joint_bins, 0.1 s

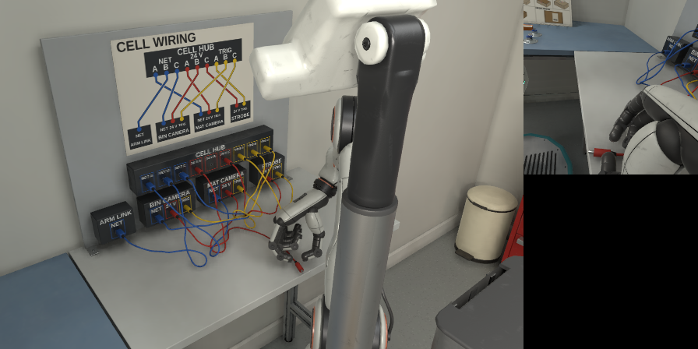R joints 46 24 106 0 101 -139, 386 -186 15, -36 23 -90, 54 84 0, 8, tips 24 46 154, 25 88 157, 9 62 105, -14 57 94, -30 55 85. Torso joints 429. Base. Camera -288 468 772, 69 -55 -47, -62 -79 1

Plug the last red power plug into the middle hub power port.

128 129 129 129 125 128 15 128 128 128 128 128 128 128 128 128 128 128 128 128 128 128 128 128 128 128
